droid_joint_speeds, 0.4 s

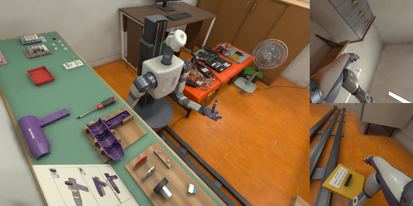R joints -20 9 -4 94 3 -32 42, 402 -219 125, 15 36 -92, 90 -44 -3, 96, tips 15 -25 116, 21 118 117, 4 119 118, -13 119 114, -28 116 93. L joints 2 1 -6 110 139 -39 65, 505 117 680, 9 -7 99, -70 71 12, 96, tips 15 24 116, 21 -118 117, 4 -118 118, -13 -119 114, -29 -115 94. Torso joints 237. Base. Camera 649 -745 1399, -44 53 -73, 65 74 14

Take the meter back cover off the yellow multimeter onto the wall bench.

[0.01, 0.00, 0.00, -0.02, 0.00, 0.02, 0.00, 0.00, 0.000, 0.000, 0.000, 0.000, 0.000, 0.000, 0.000, 0.000, 0.000, 0.000, 0.000, 0.000, 0.000, 0.000, 0.000, 0.00, 0.00, 0.00, -0.01, 0.00, -0.01, -0.01, 0.00, 0.000, 0.000, 0.000, 0.000, 0.000, 0.000, 0.000, 0.000, 0.000, 0.000, 0.000, 0.000, 0.000, 0.000, 0.000, -0.005, 0.000, 0.000, 0.000]
